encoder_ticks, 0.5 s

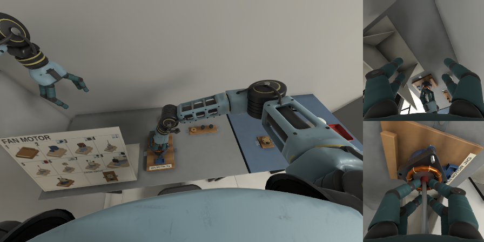R joints 77 17 -106 98 -97 49 67, 360 90 889, -10 42 -90, -97 -24 0, 11, tips 18 -12 131, 19 15 131, -19 7 130, -19 -5 131. L joints 110 60 -105 83 -80 93 -10, 519 370 1109, 0 0 -100, 85 -53 0, 78, tips 19 47 131, 19 -47 131, -19 -47 131, -19 48 131. Torso joints 769. Base. Head -8 57. Camera 123 -8 1456, 53 -8 -84, -14 -99 0
2919,2236,842,3164,949,2604,2811,11,18,-12,131,19,15,131,-19,7,130,-19,-5,131,3305,2726,849,2993,1136,3112,1937,78,19,47,131,19,-47,131,-19,-47,131,-19,48,131,769,0,0,2048,1958,2699

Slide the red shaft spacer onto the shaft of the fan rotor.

2920,2236,843,3164,949,2604,2812,23,18,-18,131,19,23,131,-19,15,131,-19,-14,131,3232,2637,847,3053,1123,3023,2081,79,19,48,131,19,-48,131,-19,-48,131,-19,47,131,769,0,0,2048,1958,2699
